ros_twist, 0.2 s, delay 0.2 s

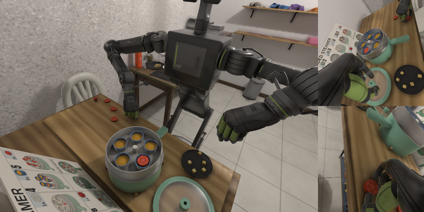R 333 -149 830, 0 0 -100, 58 82 1, 18, tips 17 24 106, 17 69 108, 6 44 68, -10 41 61, -21 40 55. L 407 312 1067, 1 0 -100, -50 86 -1, 9, tips 15 -29 124, 15 -64 125, 6 -43 75, -10 -40 66, -21 -39 59. Base. Camera 772 302 1378, -67 -45 -59, -60 80 8

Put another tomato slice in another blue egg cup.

right_twist: {linear: {x: 0.042, y: 0.037, z: 0.195}, angular: {x: 0.00, y: 0.00, z: 0.08}}
right_gripper: {position: 0.016}
right_thumb: {thumb_x: 0.000, thumb_y: 0.000, thumb_z: 0.000}
right_index: {index_x: 0.000, index_y: 0.000, index_z: 0.000}
right_middle: {middle_x: 0.000, middle_y: 0.000, middle_z: 0.000}
right_ring: {ring_x: 0.000, ring_y: 0.000, ring_z: 0.000}
right_little: {little_x: 0.000, little_y: 0.000, little_z: 0.000}
left_twist: {linear: {x: 0.000, y: 0.000, z: 0.000}, angular: {x: 0.00, y: 0.00, z: 0.00}}
left_gripper: {position: 0.009}
left_thumb: {thumb_x: 0.000, thumb_y: 0.000, thumb_z: 0.000}
left_index: {index_x: 0.000, index_y: 0.000, index_z: 0.000}
left_middle: {middle_x: 0.000, middle_y: 0.000, middle_z: 0.000}
left_ring: {ring_x: 0.000, ring_y: 0.000, ring_z: 0.000}
left_little: {little_x: 0.000, little_y: 0.000, little_z: 0.000}
cmd_vel: {linear: {x: 0.000, y: 0.000}, angular: {z: 0.00}}
